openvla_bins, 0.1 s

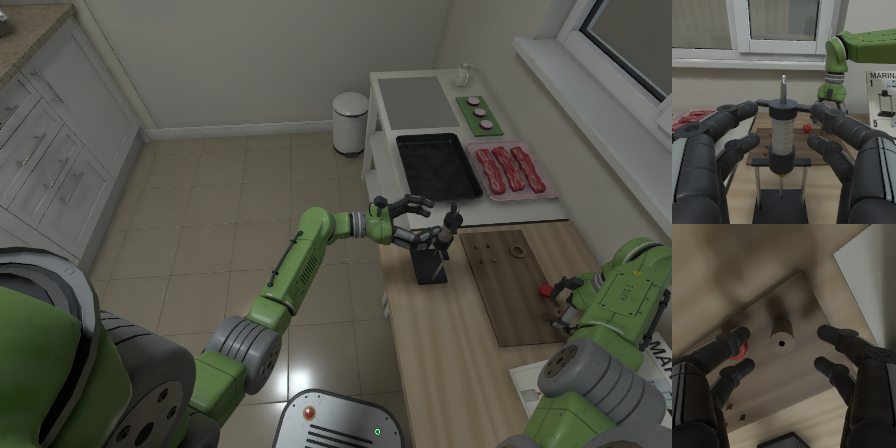R 556 213 753, 0 57 82, -46 73 -50, 64, tips 19 -40 147, 18 40 147, -18 40 147, -18 -40 147. L 215 -6 701, 100 -5 3, 6 82 -57, 50, tips 18 33 147, 18 -33 146, -18 -33 146, -18 33 146. Base. Camera 818, 0 -57 -82

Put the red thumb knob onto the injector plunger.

131 121 129 128 124 116 130 128 128 128 128 128 128 128 128 128 128 128 128 128 128 128 128 128 128 101 128 128 128 128 128 128 128 128 128 128 128 128 128 128 128
